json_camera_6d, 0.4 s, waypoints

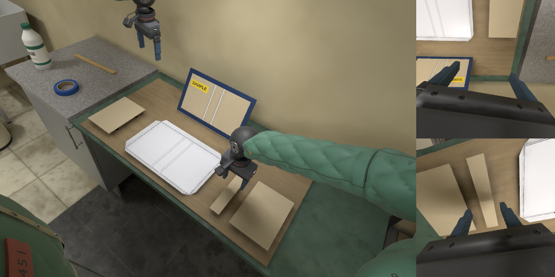R 90 148 843, -7 67 74, -79 -49 37, 62. L -235 -353 969, -7 67 74, -65 -59 48, 110. Camera 812, 7 -67 -74
{"right": {"position": [0.090, 0.148, 0.843], "rotation": [-0.607, 0.556, -0.567, -0.791, -0.488, 0.369], "gripper": 0.062}, "left": {"position": [-0.235, -0.353, 0.969], "rotation": [-0.756, 0.444, -0.482, -0.651, -0.591, 0.476], "gripper": 0.110}}

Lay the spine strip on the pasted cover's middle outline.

{"right": {"position": [0.084, 0.186, 0.881], "rotation": [-0.604, 0.558, -0.570, -0.794, -0.487, 0.365], "gripper": 0.062}, "left": {"position": [-0.235, -0.354, 0.969], "rotation": [-0.756, 0.444, -0.482, -0.651, -0.592, 0.475], "gripper": 0.110}}
